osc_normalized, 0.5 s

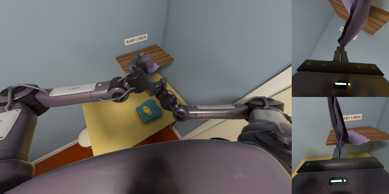R 539 -104 408, 95 30 -12, 30 -95 0, 2. L 559 -73 553, 96 -22 -18, 10 87 -49, 2. Base. Camera 126 -14 841, 54 -10 -83, -18 -98 0

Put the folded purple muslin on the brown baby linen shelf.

[0.016, -0.033, 0.045, -0.095, -0.027, 0.014, 1.00, -0.004, 0.010, 0.034, -0.068, 0.017, 0.020, 1.00, 0.000, 0.000, 0.000]
